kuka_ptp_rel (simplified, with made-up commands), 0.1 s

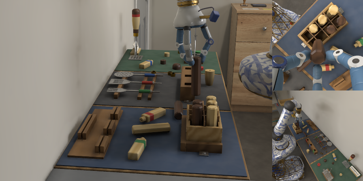R joints 3 32 51 103 -18 59 36, 392 284 217, -14 10 -99, 95 31 -10, 27, tips 0 -23 147, 20 13 147, -16 9 145. Torso joints 575. Base. Camera 411 1467 512, 11 -94 -32, -99 -12 0

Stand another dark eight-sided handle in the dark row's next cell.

PTP_REL {A1 -1.44, A2 1.29, A3 -0.81, A4 -0.30, A5 -0.93, A6 -0.63, A7 0.50}
GRIP(24.4)
